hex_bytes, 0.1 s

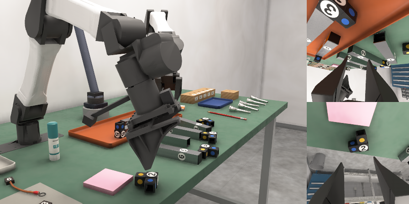R -9 232 538, 40 92 -4, 12 0 99, 63. L 53 233 986, -7 78 -62, 100 1 -9, 41. Camera 1103, 0 22 98, 100 -1 0

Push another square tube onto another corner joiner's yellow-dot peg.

80080080080080080027E78084086A6EA80B6A173E
